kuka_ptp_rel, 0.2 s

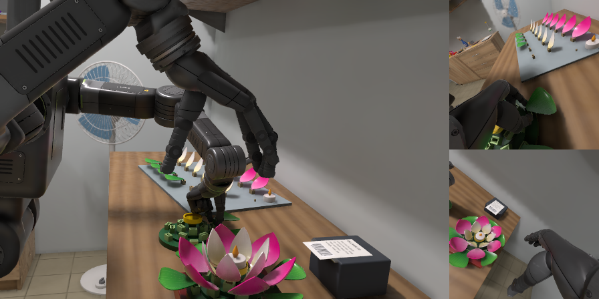R joints 129 99 -82 117 -87 94 -162, 329 -462 302, 0 0 -100, 100 0 0, 96, tips 15 -12 123, 21 106 124, 4 106 125, -13 107 122, -28 104 102. L joints 93 -7 -107 72 89 -115 -166, 450 9 36, 20 12 -97, 37 -93 -4, 10, tips 16 -29 124, 16 -63 125, 6 -45 63, -10 -43 56, -22 -42 51. Torso joints 244. Base. Camera 209 -941 425, 26 94 -21, 97 -25 6

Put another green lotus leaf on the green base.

L: PTP_REL {A1 0.15, A2 -0.06, A3 0.18, A4 0.08, A5 0.14, A6 -0.21, A7 0.09}
L: SET_index({index_x -0.1, index_y -2.3, index_z 0.0})
L: SET_middle({middle_x 0.1, middle_y 1.0, middle_z 3.2})
L: SET_ring({ring_x 0.2, ring_y 1.8, ring_z 6.1})
L: SET_little({little_x -0.3, little_y 1.0, little_z 3.1})
